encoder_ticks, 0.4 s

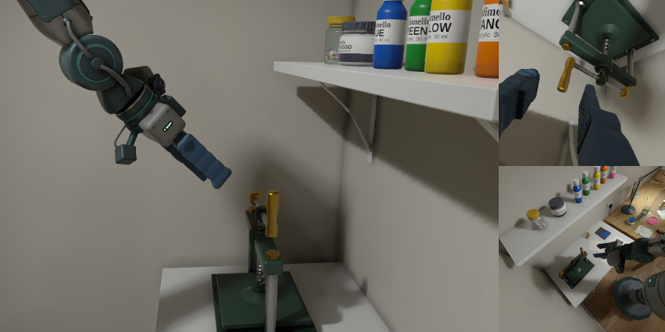R joints -24 14 133 2 -13 -2, 533 221 1136, 65 28 -70, -40 92 -1, 49. Torso joints 294. Camera 506 -538 1328, 13 96 -23, 99 -13 2
1776,2206,3566,2067,1903,2028,49,294

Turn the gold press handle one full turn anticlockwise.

1775,2178,3581,2069,1920,2027,49,294
